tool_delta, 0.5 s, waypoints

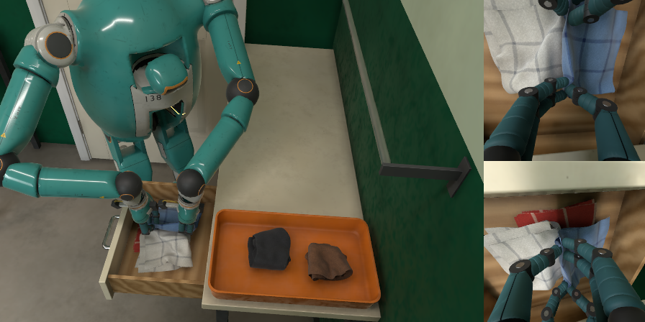R -224 1037 719, 12 97 20, 5 -21 98, 0, tips 0 -11 145, 12 4 146, -12 4 147. L -120 1039 711, -11 99 12, 5 -11 99, 0, tips 0 9 145, 12 -1 145, -12 -2 145. Base. Camera 1760, 3 72 69, 100 -4 0

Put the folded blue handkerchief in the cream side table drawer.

R500496501501500500500t500514492i500491495m500490494 L500496502501500500500t500487493i500507496m500507496 B500500500
